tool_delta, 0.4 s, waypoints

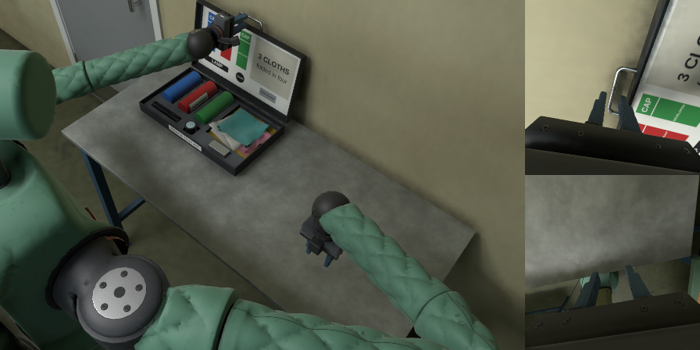R 182 1117 606, -1 100 0, 77 1 -64, 46. L -31 977 1391, 63 12 76, -8 99 -9, 22. Base. Camera 1317, 3 79 61, 100 -3 0

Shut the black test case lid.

R500500500 L500500537 B500500500
